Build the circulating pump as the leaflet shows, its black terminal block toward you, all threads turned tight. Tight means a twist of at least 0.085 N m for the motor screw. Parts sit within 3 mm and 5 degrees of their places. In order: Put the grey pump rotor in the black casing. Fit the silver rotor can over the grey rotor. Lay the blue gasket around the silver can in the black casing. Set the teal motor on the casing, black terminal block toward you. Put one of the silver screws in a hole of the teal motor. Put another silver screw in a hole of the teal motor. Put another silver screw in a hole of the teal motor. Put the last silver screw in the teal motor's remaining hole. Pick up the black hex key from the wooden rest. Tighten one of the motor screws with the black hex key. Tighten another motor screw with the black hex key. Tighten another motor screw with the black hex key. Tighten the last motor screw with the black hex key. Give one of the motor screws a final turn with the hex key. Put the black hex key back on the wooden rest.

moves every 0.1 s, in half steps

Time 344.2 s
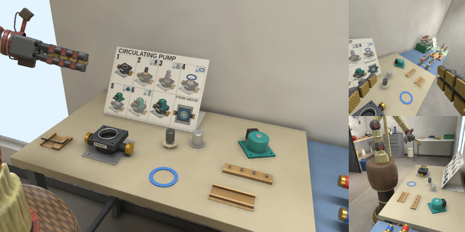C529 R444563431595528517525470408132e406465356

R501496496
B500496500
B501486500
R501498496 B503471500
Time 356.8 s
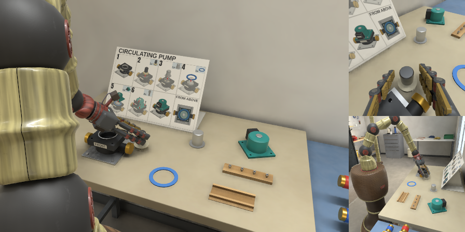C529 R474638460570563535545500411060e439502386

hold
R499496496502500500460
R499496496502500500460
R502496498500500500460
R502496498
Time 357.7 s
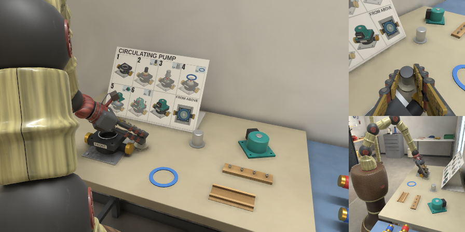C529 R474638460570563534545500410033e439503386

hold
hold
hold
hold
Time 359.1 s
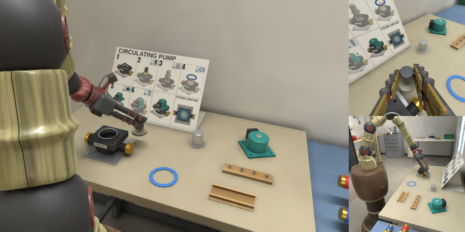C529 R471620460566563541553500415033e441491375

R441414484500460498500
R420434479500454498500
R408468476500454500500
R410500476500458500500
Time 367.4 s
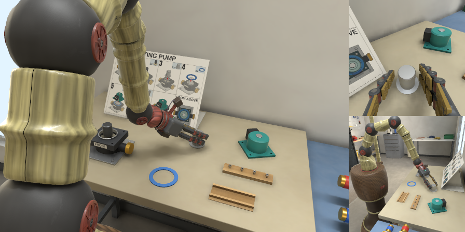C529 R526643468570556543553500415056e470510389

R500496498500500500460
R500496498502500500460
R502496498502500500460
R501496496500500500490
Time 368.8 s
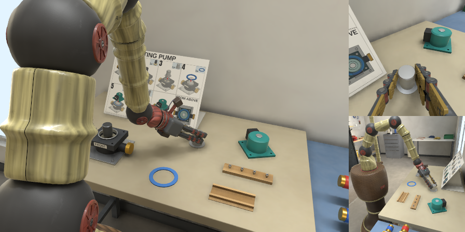C529 R526642468571556544553500415040e470509390

R499468496
R497456496
R489440495500498500500
R477430495500494500500
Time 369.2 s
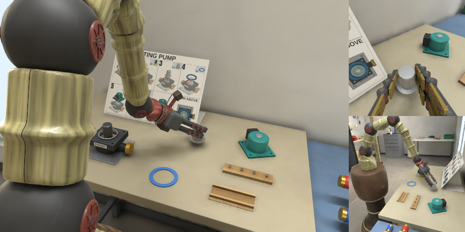C529 R525635467570556544553500415040e470503386

R454428490500490500500
R429430483500488500500
R404436479500484500500
R386442477500480500500
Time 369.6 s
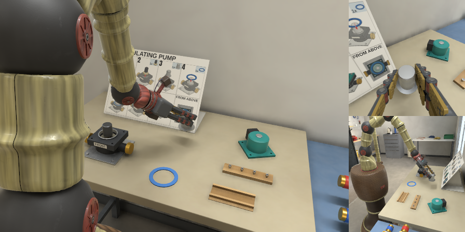C529 R512621465566556550560500420040e463492375

R376450477500478500500
R371456475500478500500
R369462475500480502500
R368466476500478502500
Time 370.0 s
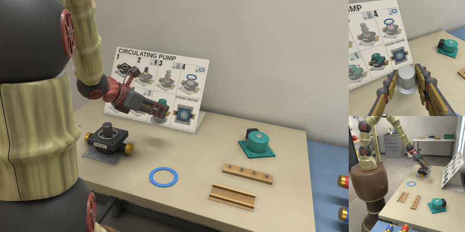C529 R490613461559556558570500429040e453484364

R366470476500478500500
R368476476500478500500
R376488477500480500500
R388502479500480502500
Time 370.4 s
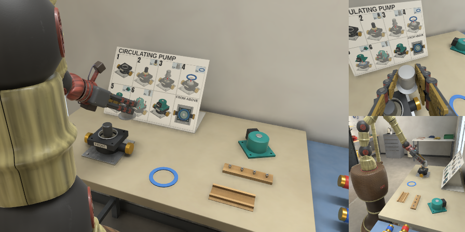C529 R463608457550556566580500439040e444481356

R413516482500484502500
R438522486500488502500
R467520492
R487516496e485512520
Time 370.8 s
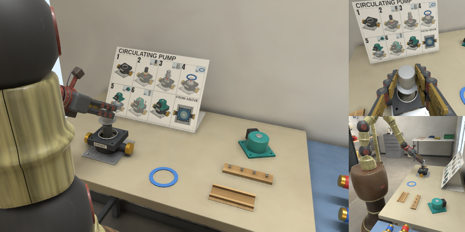C529 R446612454543556571585500448040e438483356

R498506498e490506517
hold
R499496496
hold
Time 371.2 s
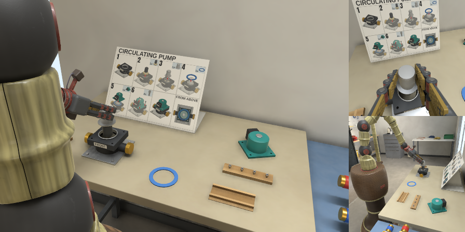C529 R446614454543556571585500448040e438483358

hold
R500500498
R500506498
R499518496
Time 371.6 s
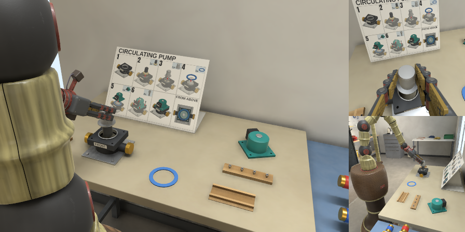C529 R446614454543556571585500448040e437483358

R501526496
R501532496
R501536496500498500500
R499530496
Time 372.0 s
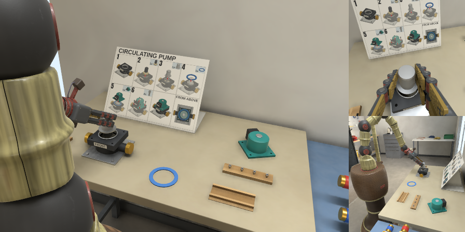C529 R446621454543556571585500448040e435488362

R499526496
R499516496
R500512498
R500510498500500500500
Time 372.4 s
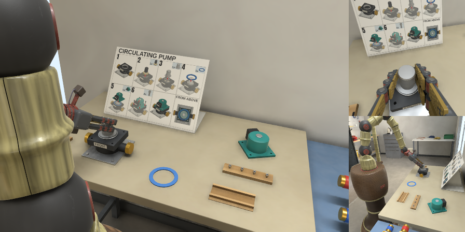C529 R446625454543556571586500448040e434491365

R499514496
R499508496
R499504496
hold
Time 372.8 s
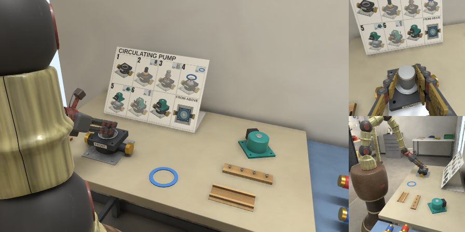C529 R446628454543556571585500448040e433493367

hold
R499502496500500500526
hold
hold
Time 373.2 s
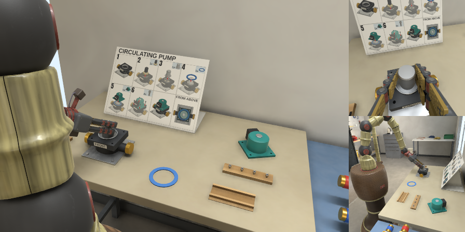C529 R446628454544555571585500448040e433493367

hold
hold
hold
hold
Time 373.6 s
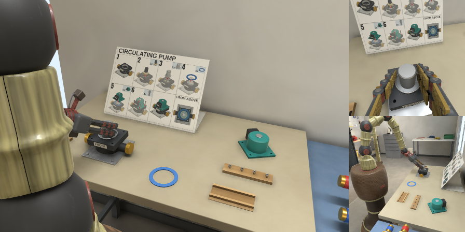C529 R446629454543556571585500448054e433493367

R503494495
hold
hold
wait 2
R497492494
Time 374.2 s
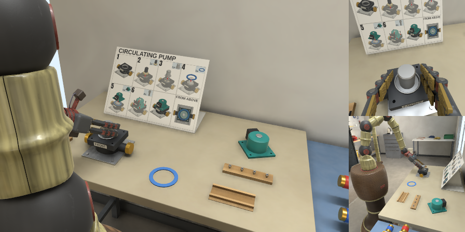C529 R446629454543556571585500448066e433493367

R497486490
R492476483
R491468477500500502500
R490460469496506503500
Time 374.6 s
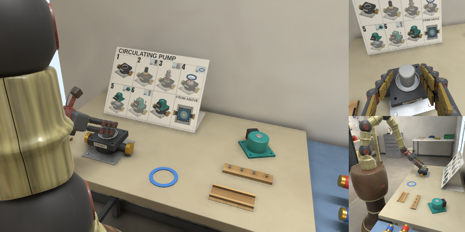C529 R444625452543556571586500448066e433490363

R497458464493512505540
R509460462489522508540
R529470458485534512540
R549482457480544517540
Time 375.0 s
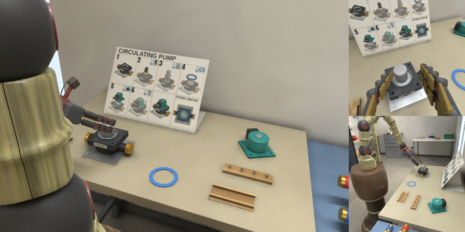C529 R445618446548561563580500439066e435482357

R563494457477550521540
R571504460477554527540
R573510460482556529540
R575516461484558530534
